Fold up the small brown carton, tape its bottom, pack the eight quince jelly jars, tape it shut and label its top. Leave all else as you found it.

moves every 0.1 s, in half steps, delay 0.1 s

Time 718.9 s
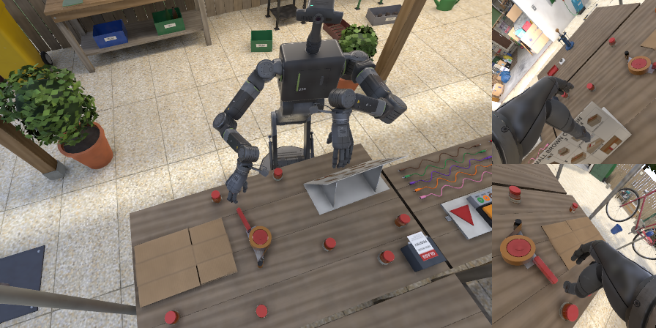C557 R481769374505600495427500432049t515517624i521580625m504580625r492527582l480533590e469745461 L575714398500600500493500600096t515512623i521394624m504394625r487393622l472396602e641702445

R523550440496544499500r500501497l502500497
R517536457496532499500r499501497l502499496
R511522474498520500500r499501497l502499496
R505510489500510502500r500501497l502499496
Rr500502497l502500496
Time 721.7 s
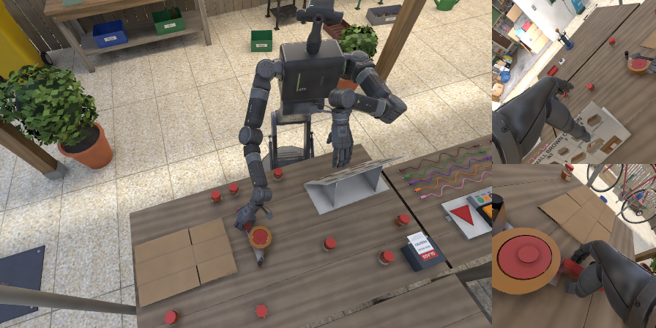C557 R485812360504600492411500454044t515520624i521579625m504579625r491532571l481532577e493751453 L575714398500600500493500600096t515512623i521394624m504394625r487393622l472396602e641702445

Rt502527494i501487498m500488497
Rt504527491i501487497m500488496
Rt505526489i500488497m501488495
Rt504526488i500488496m501488495
Rt504526487
hold
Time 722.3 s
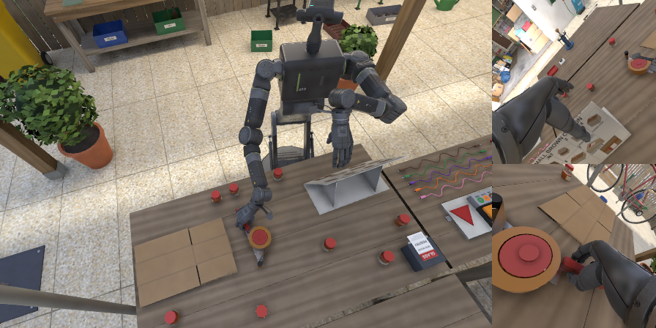C557 R485813360504600492411500454016t516539622i524570624m504570624r491532571l481532577e493751453 L575714398500600500493500600096t515512623i521394624m504394625r487393622l472396602e641702445

hold
Rt503525488i498487497
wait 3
R501472502e488490497
R501448502
R501420502
R501406504
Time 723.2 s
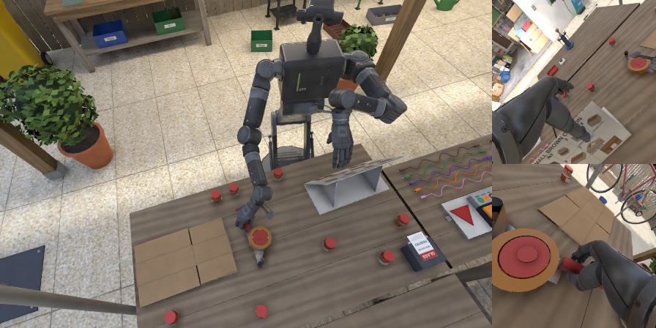C557 R485807360504600492411500454016t516538622i523569624m504570623r491532571l481532577e489750453 L575714398500600500493500600096t515512623i521394624m504394625r487393622l472396602e641702445

R501392515t504526488
R501394529r501500501
R498414559498498500500l502501499
R496442585499496498500t503525487r501501502l502501498e428516550
R493472605500496498500t501525487e422524567
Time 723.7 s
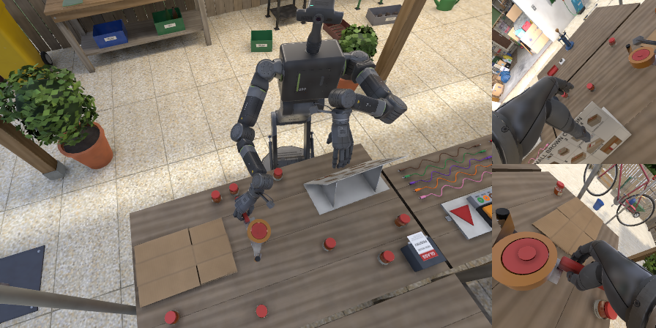C557 R485785367503600492411499454016t517539623i523570625m504570623r492531571l481532576e477750459 L575714398500600500493500600096t515512623i521394624m504394625r487393622l472396602e641702445

R491490611500496498500i499486496r499501502e428526575
R493502614500496498500e435524581
R494504610499496498500e437516581
R494504610498496500500
R493504612500496500500
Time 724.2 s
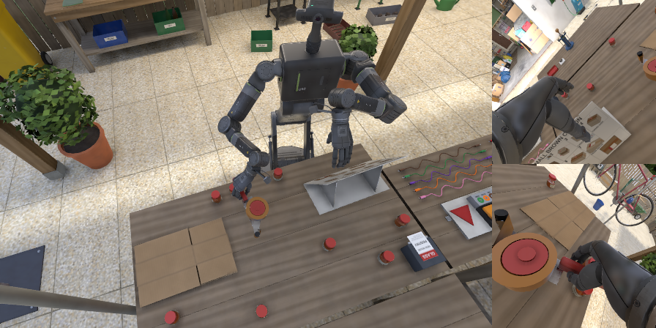C557 R483784394504600493413500451016t516539623i524570625m504570623r491532572l481533576e461754478 L575714398500600500493500600096t515512623i521394624m504394625r487393622l472396602e641702445

R493504612500496498500
R493504614499496498500
R493504614499496498500e441474589
R493504612499496498500e442462585
R495502598500496498500e451458574
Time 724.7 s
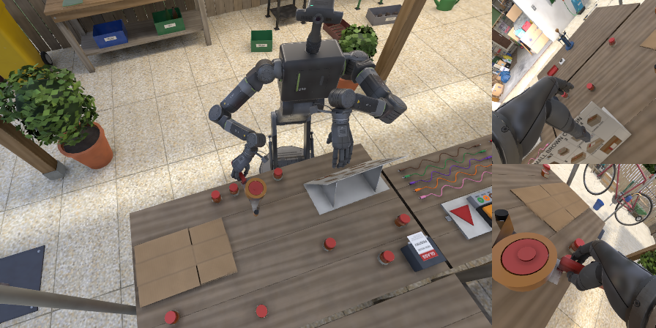C557 R481786421504600493415500447016t516538623i524570625m504570623r491532572l481533576e448750498 L575714398500600500493500600096t515512623i521394624m504394625r487393622l472396602e641702445

R496502583e458456562
R498500565
R499500547498498500500
R500496525
hold
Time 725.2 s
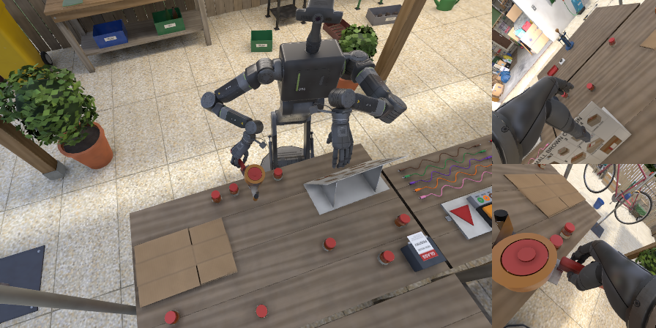C557 R480787438504600493416499445016t516539623i524570625m504570623r491532572l481533576e441742509 L575714398500600500493500600096t515512623i521394624m504394625r487393622l472396602e641702445

R504496501499500498500
R504496501
hold
R501500502
R501510502
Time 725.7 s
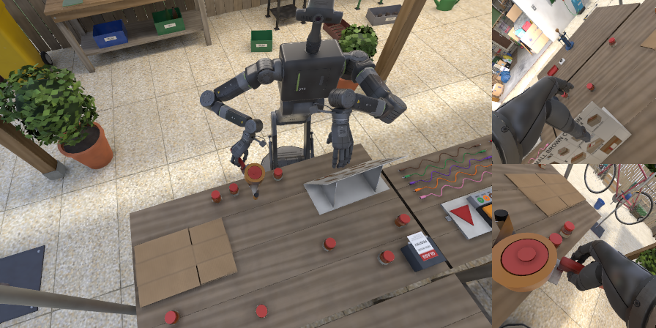C557 R480787438504600493416500445016t516539623i524570625m504570623r491532572l481533576e441742509 L575714398500600500493500600096t515512623i521394624m504394625r487393622l472396602e641702445

R501526502
R503538503
R501546502
R502548500497500497500
R501552502
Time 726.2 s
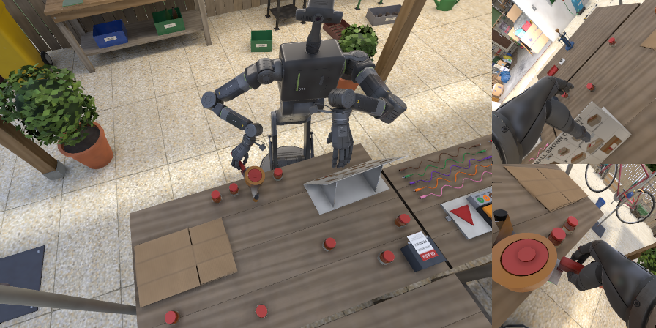C557 R480798438505600493416500445016t516539623i524570625m504570623r491532572l481533576e443746511 L575714398500600500493500600096t515512623i521394624m504394625r487393622l472396602e641702445

R501550502
R503548503
R504542501
R502534500t504525487r500499499l501500501e510512500
R501526502e507506498
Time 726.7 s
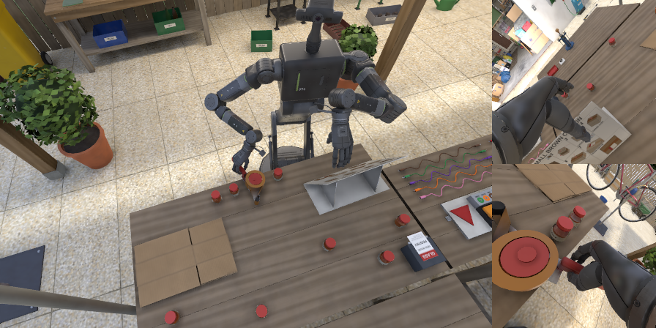C557 R480810438505600492416500445016t516538623i524569624m504570623r491532572l481533576e445751514 L575714398500600500493500600096t515512623i521394624m504394625r487393622l472396602e641702445

R501514502
Rl502500500
R502500500502500500500
Rt503525487
hold
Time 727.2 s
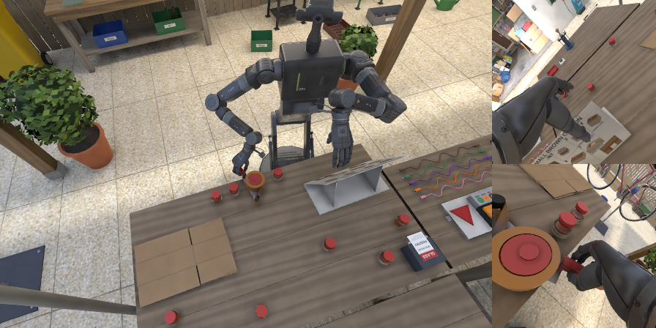C557 R480812438505600492416500445016t516538622i524569624m504570624r491531571l481532576e446752514 L575714398500600500493500600096t515512623i521394624m504394625r487393622l472396602e641702445

hold
hold
hold
R502498500
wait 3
Rt501483501i500508500m500508500
Rt503483501m501507499
Rt505480501m501506498
Rt500485500i499509500m500509500
